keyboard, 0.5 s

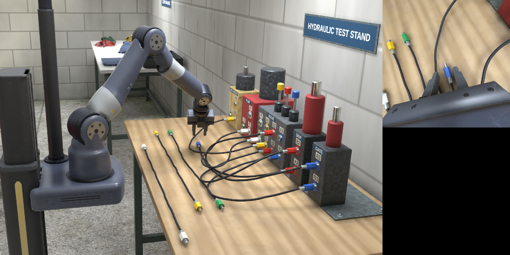R 48 624 1883, -2 87 49, 100 -1 5, 36. Base. Camera 694, 1 30 95, 100 -2 0

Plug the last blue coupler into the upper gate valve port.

> a2 f8 w1 q2
